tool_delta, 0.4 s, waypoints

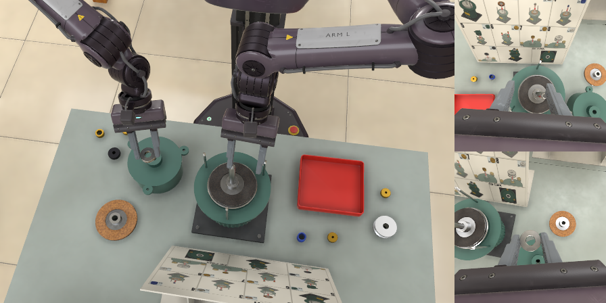R -201 906 427, 5 87 -49, -99 0 -11, 35. L 23 867 377, -11 86 -49, -98 0 21, 53. Base. Camera 1178, -2 90 43, 100 2 0

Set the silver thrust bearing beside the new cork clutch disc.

R448564552507501488488 L492533493504500494500 B500500500
